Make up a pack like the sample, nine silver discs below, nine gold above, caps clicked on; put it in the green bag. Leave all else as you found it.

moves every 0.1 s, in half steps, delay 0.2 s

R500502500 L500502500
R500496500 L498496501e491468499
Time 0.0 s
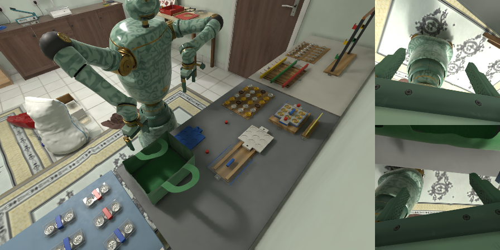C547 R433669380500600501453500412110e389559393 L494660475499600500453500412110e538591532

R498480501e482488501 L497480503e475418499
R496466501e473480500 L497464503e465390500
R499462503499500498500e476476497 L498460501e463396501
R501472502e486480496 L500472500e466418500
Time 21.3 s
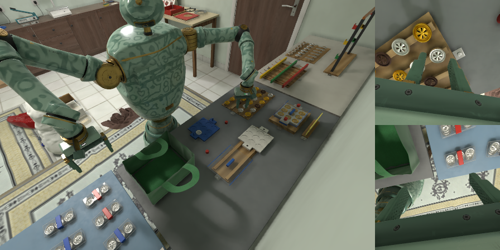C547 R409638334500600501427500432110e361548375 L572681444499600499400499503041e573601513

L497530505
L499532504
L498524501
L500514500
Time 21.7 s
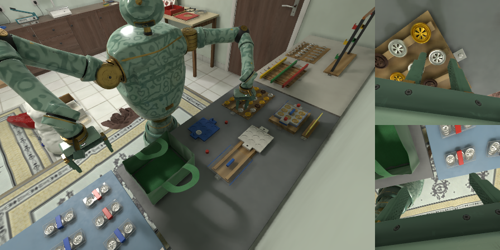C547 R409638334500600501427500432110e361548375 L572685445499600500400499503041e573602512

hold
hold
L498502501501500502490
hold
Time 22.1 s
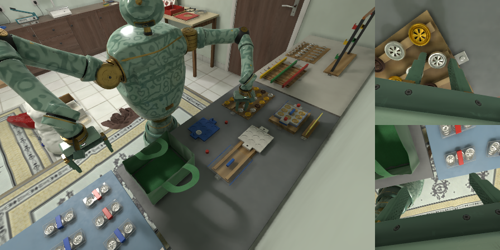C547 R409638334500600501427500432110e361548375 L572687445500600500400500503041e573603512

L500502500
L500502500499500498496
hold
hold
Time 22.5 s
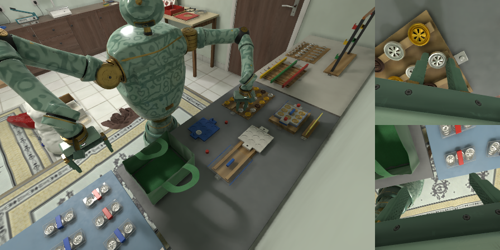C547 R409638334500600501427500432110e361548375 L572687444499600500400499503033e573603512

L492478496
L481458485
L453462464
L428478445
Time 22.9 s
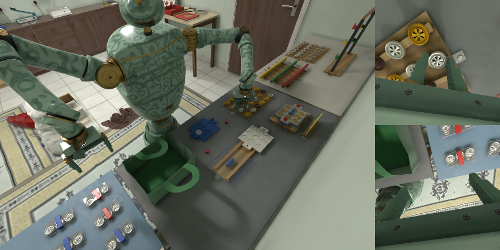C547 R409638334500600501427500432110e361548375 L571684444500600499400500503033e573602512

L417492434e510490417
L414500432e507490406
L412502433e500498404
L412502433e493500402
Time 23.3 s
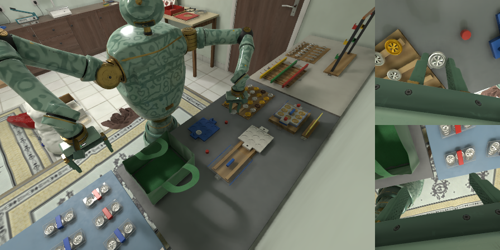C547 R409638334500600501427500432110e361548375 L556679432500600500400500503033e574600501

L412500431
L412502433
L414502432
L414502432
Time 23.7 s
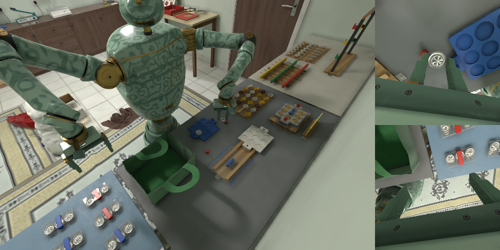C547 R409638334500600501427500432110e361548375 L535679416500600500400500503033e572600474

L415502434
L420504439
L440508454
L461510470
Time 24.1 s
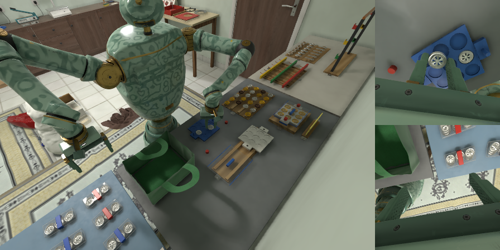C547 R409638334500600500427500432110e361548375 L519679404499600500400499503033e566600458

L481508485
hold
hold
hold
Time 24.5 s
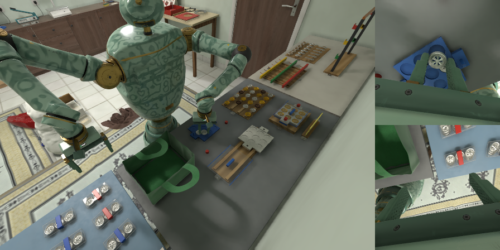C547 R409638334500600500427500432110e361548375 L511681398499600500400499503033e559602448

hold
L503522501
L503540501
L501540502
L500528500
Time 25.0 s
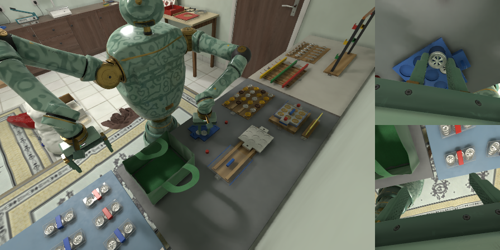C547 R408638334500600501427500432110e361548375 L512685398499600500400499503033e559604448

L500516500
L500510500
hold
hold
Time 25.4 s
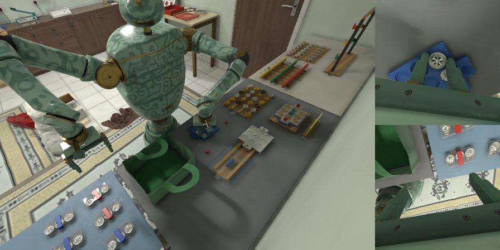C547 R409638334500600501427500432110e361548375 L512689398499600500400499503033e559607448

hold
L498502501500500500510
L498502501500500500504
hold
L501502502
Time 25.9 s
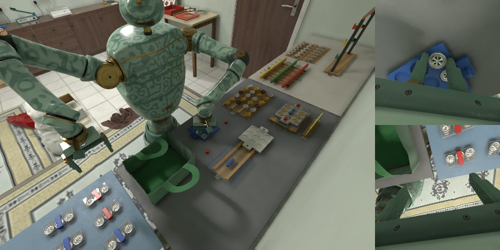C547 R409638334500600501427500432110e361548375 L512689398499600500400499503041e558607448

L503488503
L508462506
L526452523
L554462546
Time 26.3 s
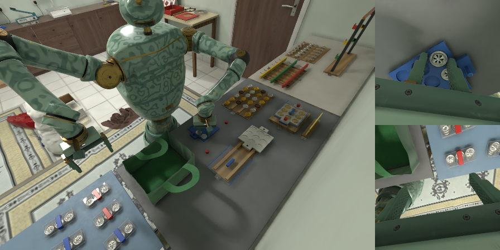C547 R409638334500600501427500432110e361548375 L513685399499600500400499503037e559605449

L578480564500500500504
L587492572
L587500572
L587502572
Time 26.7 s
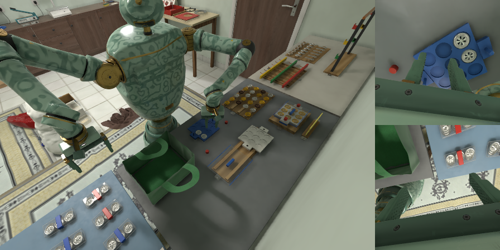C547 R409638334500600501427500432110e361548375 L527679410499600499400499503041e569600465

L587502572
L587502572
L587504572502500499500
L587502572
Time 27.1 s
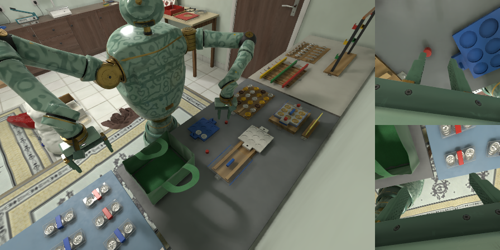C547 R409638334500600501427500432110e361548375 L546679425499600499400499503041e574600488

L589502571
L589502571
L586504570
L582504569
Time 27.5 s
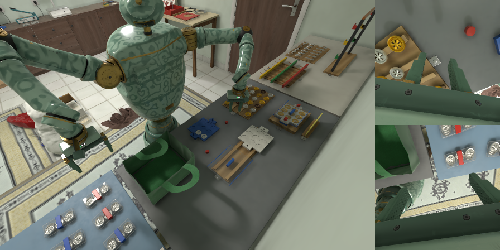C547 R409638334500600501427500432110e361548375 L565679440499600500400499504041e574600508

L570506558
L553510542
L530510524
hold
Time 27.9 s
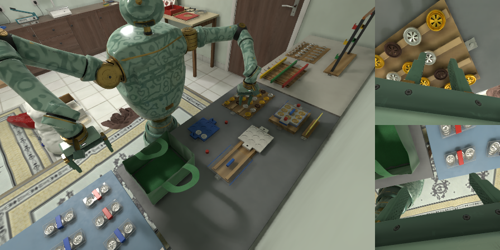C547 R409638334500600501427500432110e361548375 L580680452499600500400499504041e571600520

L503502501500500500500
L500502500
hold
L498510501
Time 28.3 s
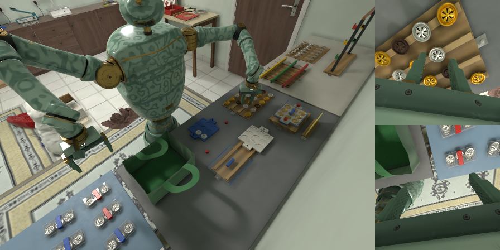C547 R409638334500600501427500432110e361548375 L581681453499600500400499504041e570601521

L498524501
L501530502
L501526502
L500518500
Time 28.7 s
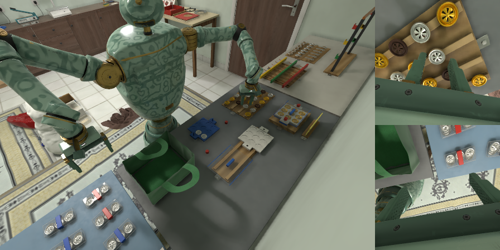C547 R409638334500600501427500432110e361548375 L581684453499600500400499504041e570602520

L500510500
L500504500
hold
L500502500500500500489
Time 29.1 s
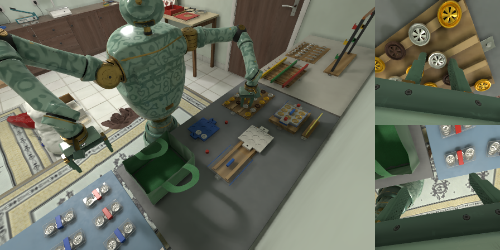C547 R409638334500600501427500432110e361548375 L581687453499600500400499504041e571603519

hold
hold
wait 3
L490478495
L476458484
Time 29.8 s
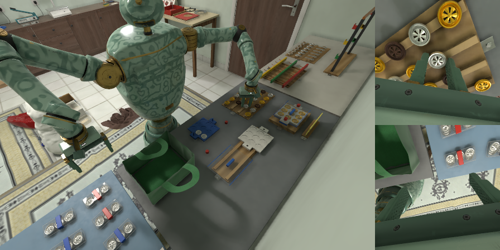C547 R409638334500600501427500432110e361548375 L581687453499600500400499504032e571603519

L451462463
L426480443e515488447
L414494430e519488431
L411500429
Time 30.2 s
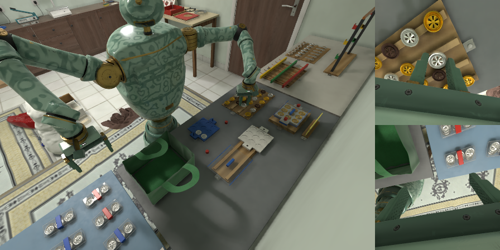C547 R408638334500600500427500432110e361548375 L572680446499600500400499504032e572600515

L410502432
L410500432
L411502429
L411502429
